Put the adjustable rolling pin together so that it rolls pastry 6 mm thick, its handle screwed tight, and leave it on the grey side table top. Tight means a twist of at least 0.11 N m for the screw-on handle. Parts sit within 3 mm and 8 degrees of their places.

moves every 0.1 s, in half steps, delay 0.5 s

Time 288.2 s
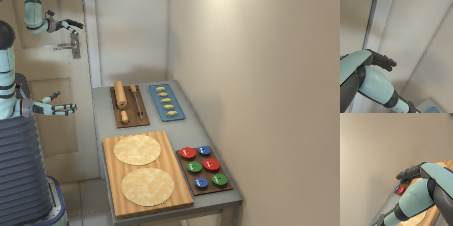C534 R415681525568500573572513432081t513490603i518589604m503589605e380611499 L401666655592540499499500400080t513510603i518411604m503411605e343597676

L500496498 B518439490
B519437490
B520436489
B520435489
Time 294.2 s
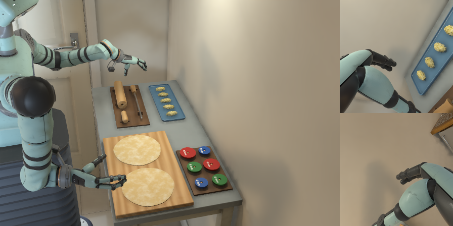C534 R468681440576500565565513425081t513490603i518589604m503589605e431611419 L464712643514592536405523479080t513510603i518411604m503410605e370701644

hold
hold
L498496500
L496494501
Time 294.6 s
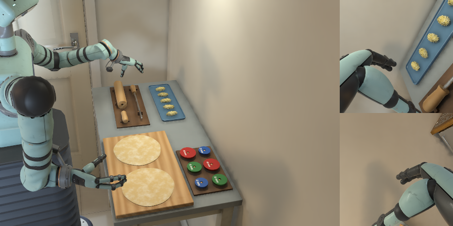C534 R468682440576500565565513425081t513490603i518589604m503589605e431611419 L461714644508593535404517478080t513510603i518411604m503410605e368702644

hold
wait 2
R498504500 L498504499
R498518500e499520496 L498520500e504532491
R498534500e500536500 L500536500e509558485
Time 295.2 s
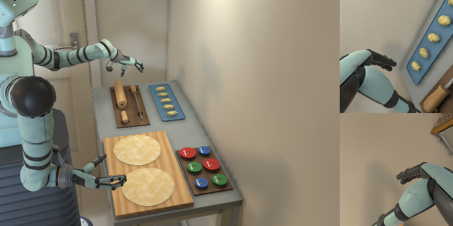C534 R468681440576500565565513425081t513490603i518589604m503589605e431611419 L461714644509593535404517478080t513510603i518411604m503410605e369702644

R500544500e505546503 L500546500e509568487
R500544500500500500500e507546502 L498544500e508564490
R498536500e508538506 L498536500e510562489
R496520499e504524507 L496518501e512548489
L496500499e508526490
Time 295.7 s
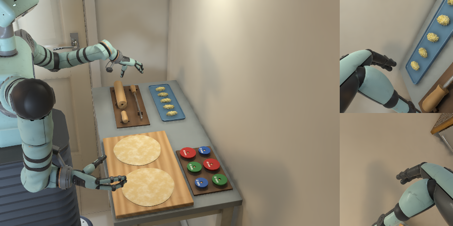C534 R468684440576500565565513425081t513490603i518589604m503589605e430613418 L461716644509593535404517478080t513510603i518411604m503410605e368704643

L496494499
L496496501502498500500
hold
R498498500
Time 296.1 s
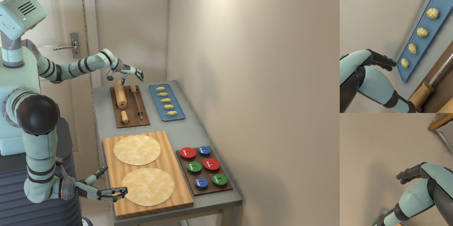C534 R469694440576501565565514425081t513490603i518589604m503589605e432623419 L462727644508593535404517478080t513510603i518411604m503410605e370719641

hold
R499498496498500500500
R500498484494502500500
R502496468490504500500e508494508
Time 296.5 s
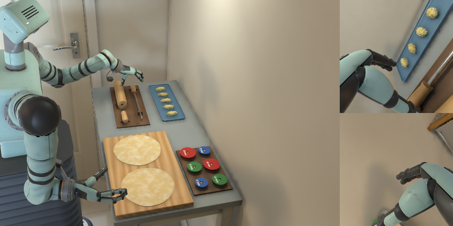C534 R468694440576500565565513425081t513490603i518589604m503589605e432624419 L461727644509593536404518477080t513510603i518411604m503410605e371722639

R505494455486504501500e516490516
R511492444482504500500e524488523
R517486434476504502500e531488532
R521478427471504501500e538488536
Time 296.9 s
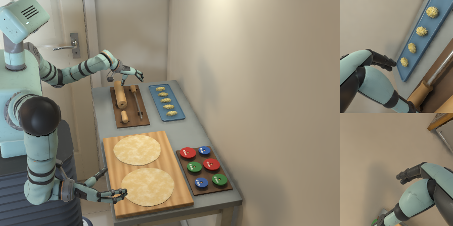C534 R468695440576501565565513425081t513490603i518589604m503589605e432624419 L461727644508593536404517477080t513510603i518411604m503410605e371722639

R527470425469502500500e546492542
R537462427467498500500e553498549
R551454434465492500500e562508557
R565452449463486501500e569520563
